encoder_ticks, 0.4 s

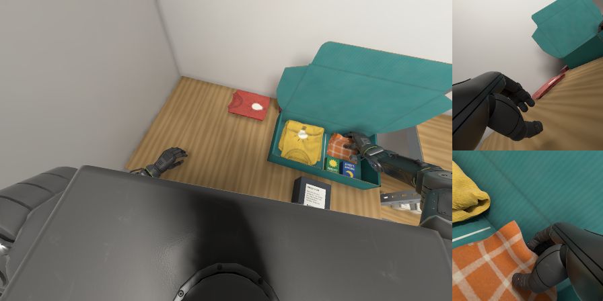R joints 54 54 -114 43 64 26 39, 553 -509 826, 34 3 -94, 94 8 34, 28, tips 13 19 104, 18 60 105, 3 59 105, -10 60 102, -23 62 92. L joints -44 41 -4 107 -9 26 37, 309 238 874, 54 -40 -74, -65 37 -67, 23, tips 13 -21 105, 18 -57 106, 3 -57 105, -11 -58 102, -24 -59 92. Torso joints 843. Base. Camera 111 10 1490, 40 7 -91, 18 -98 0
2666,2662,749,2541,2776,2339,2497,28,13,19,104,18,60,105,3,59,105,-10,60,102,-23,62,92,1551,2519,1998,3271,1940,2341,2465,23,13,-21,105,18,-57,106,3,-57,105,-11,-58,102,-24,-59,92,843,0,0,2048

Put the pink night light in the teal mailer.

2671,2739,814,2661,2816,2309,2387,30,13,18,104,18,61,105,4,60,105,-11,61,102,-23,63,92,1551,2519,1998,3271,1940,2341,2465,23,12,-21,105,18,-57,106,3,-57,105,-11,-58,102,-23,-58,92,843,0,0,2048
